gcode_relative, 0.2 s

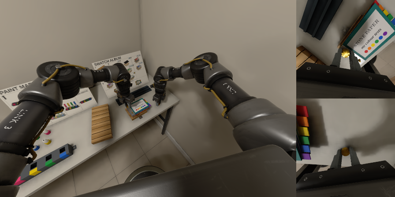R 603 -202 815, 0 -1 -100, 66 -75 0, 24. L 583 39 875, 0 0 -100, -68 -73 0, 24. Base. Head -12 49. Camera 127 -16 1450, 65 -13 -75, -20 -98 0

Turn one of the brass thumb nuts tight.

T1 G91 G1 X0.0 Y0.0 Z0.0 A0.0 B0.0 C0.0 S18.2
T2 G91 G1 X-0.1 Y-0.9 Z0.0 A-0.1 B0.0 C-24.4 S0.2
